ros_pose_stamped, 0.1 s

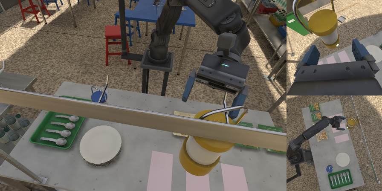R 613 154 1227, 84 -27 -47, -31 -95 0, 94. Camera 874 44 1507, -67 -10 -73, -18 98 3
pose: {position: {x: 0.6135, y: 0.1545, z: 1.2273}, orientation: {x: 0.847, y: -0.134, z: 0.508, w: 0.080}}
gripper: {position: 0.0940}

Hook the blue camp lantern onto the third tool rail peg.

pose: {position: {x: 0.5695, y: 0.1288, z: 1.2065}, orientation: {x: 0.845, y: -0.167, z: 0.497, w: 0.099}}
